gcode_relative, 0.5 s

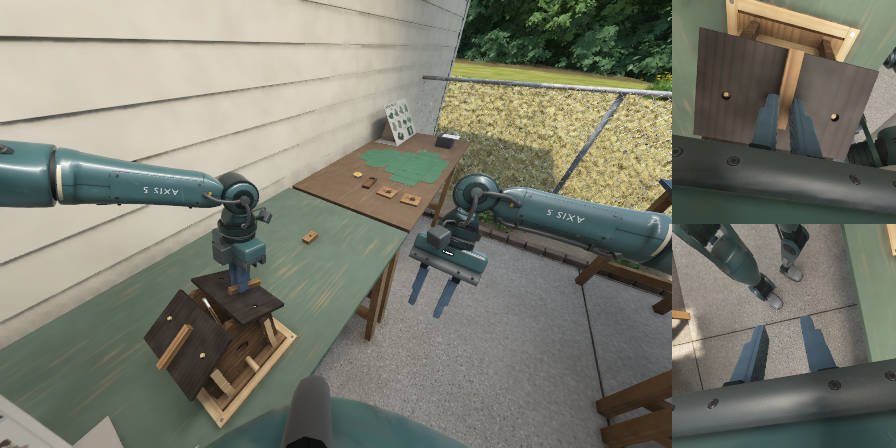R 333 -192 224, -38 33 -86, 65 76 0, 34. L 438 176 187, -20 18 -96, -65 -76 -1, 13. Base. Head -5 38. Camera 115 -7 592, 78 -7 -62, -9 -100 0

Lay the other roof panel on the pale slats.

T2 G91 G1 X-2.4 Y3.2 Z-6.6 A0.0 B0.0 C0.0 S0.0
